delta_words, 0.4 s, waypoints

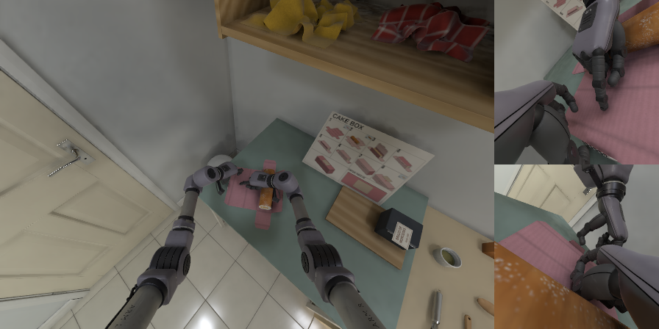R 30 793 373, -19 96 19, -92 -24 29, 0, tips 32 78 94, 27 111 121, 5 40 64, -11 37 59, -27 36 55. L -78 767 413, 0 98 19, -76 12 -64, 35, tips 15 -12 111, 24 -79 112, 5 -44 74, -11 -40 66, -27 -38 60. Base. Head 0 57. Camera 786, 0 84 54, 100 0 0

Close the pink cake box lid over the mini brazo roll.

R right 4 down 11 near 5 tipnear 1 tipright 2t500500500i498479505m500499501r500500500l500499500 L left 10 down 7 tipaway 0 close 1t500499500i500500500m500500500r500500500l500500500 B500500500 E500500
